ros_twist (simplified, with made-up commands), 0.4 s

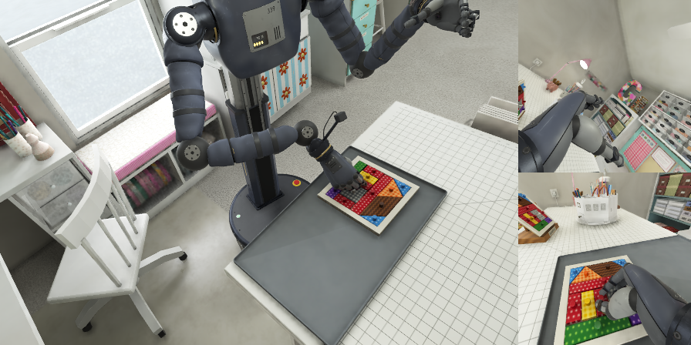R 524 45 31, 18 59 -79, 95 -30 0, 2, tips 16 33 125, 16 57 127, 7 43 68, -10 41 61, -22 40 55. L 510 222 433, 31 -95 5, -91 -31 -29, 96, tips 15 12 123, 21 -106 124, 4 -106 125, -13 -107 122, -28 -104 102. Camera 957 -444 794, -63 26 -74, 51 85 -14

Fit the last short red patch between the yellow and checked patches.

right_twist: {linear: {x: 0.000, y: 0.000, z: 0.000}, angular: {x: 0.00, y: 0.00, z: 0.00}}
right_gripper: {position: 0.018}
right_thumb: {thumb_x: -0.001, thumb_y: -0.028, thumb_z: 0.000}
right_index: {index_x: -0.003, index_y: 0.031, index_z: -0.002}
right_middle: {middle_x: 0.000, middle_y: 0.000, middle_z: 0.005}
right_ring: {ring_x: 0.000, ring_y: -0.001, ring_z: 0.004}
right_little: {little_x: 0.001, little_y: -0.001, little_z: 0.007}
left_twist: {linear: {x: 0.000, y: 0.000, z: 0.000}, angular: {x: 0.00, y: 0.00, z: 0.00}}
left_gripper: {position: 0.096}
left_thumb: {thumb_x: 0.000, thumb_y: 0.000, thumb_z: 0.000}
left_index: {index_x: 0.000, index_y: 0.000, index_z: 0.000}
left_middle: {middle_x: 0.000, middle_y: 0.000, middle_z: 0.000}
left_ring: {ring_x: 0.000, ring_y: 0.000, ring_z: 0.000}
left_little: {little_x: 0.000, little_y: 0.000, little_z: 0.000}
